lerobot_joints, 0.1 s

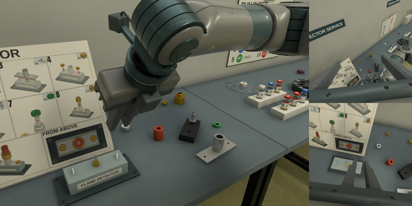R joints 84 23 -85 121 -129 99 94, 612 -36 143, 57 0 -82, 0 -100 0, 23. L joints 107 30 -45 112 -94 91 46, 555 41 590, 60 -58 -55, -67 -74 6, 128. Torso joints 707. Camera 238 143 402, 72 -52 -46, -57 -82 3
{"right_j1.pos": 83.6, "right_j2.pos": 22.7, "right_j3.pos": -85.1, "right_j4.pos": 121.3, "right_j5.pos": -128.9, "right_j6.pos": 98.7, "right_j7.pos": 93.6, "right_grip.pos": 18, "left_j1.pos": 106.7, "left_j2.pos": 30.0, "left_j3.pos": -44.6, "left_j4.pos": 111.9, "left_j5.pos": -94.0, "left_j6.pos": 91.4, "left_j7.pos": 45.8, "left_grip.pos": 100, "t1.pos": 707.0}

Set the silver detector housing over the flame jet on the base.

{"right_j1.pos": 82.7, "right_j2.pos": 35.4, "right_j3.pos": -85.5, "right_j4.pos": 130.1, "right_j5.pos": -129.0, "right_j6.pos": 92.7, "right_j7.pos": 86.9, "right_grip.pos": 40, "left_j1.pos": 106.7, "left_j2.pos": 30.0, "left_j3.pos": -44.6, "left_j4.pos": 111.9, "left_j5.pos": -93.9, "left_j6.pos": 91.5, "left_j7.pos": 45.7, "left_grip.pos": 100, "t1.pos": 706.7}
